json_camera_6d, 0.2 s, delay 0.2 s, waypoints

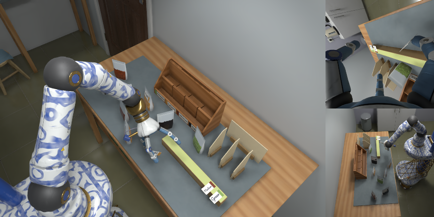R -10 173 1000, 44 87 21, 28 -36 89, 132, tips 0 -58 147, 70 39 139, -71 41 147. Base. Camera 1078, 0 -61 -79
{"arm": {"position": [-0.010, 0.173, 1.000], "rotation": [-0.851, 0.334, 0.404, 0.281, -0.360, 0.890], "gripper": 0.132, "thumb": [0.000, -0.058, 0.147], "index": [0.070, 0.039, 0.139], "middle": [-0.071, 0.041, 0.147]}, "base": [0.000, 0.000, 0.000]}

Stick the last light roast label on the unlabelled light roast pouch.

{"arm": {"position": [-0.081, 0.131, 1.005], "rotation": [-0.831, 0.179, 0.526, 0.435, -0.380, 0.817], "gripper": 0.125, "thumb": [0.000, -0.059, 0.147], "index": [0.059, 0.034, 0.144], "middle": [-0.071, 0.041, 0.147]}, "base": [0.000, 0.000, 0.000]}
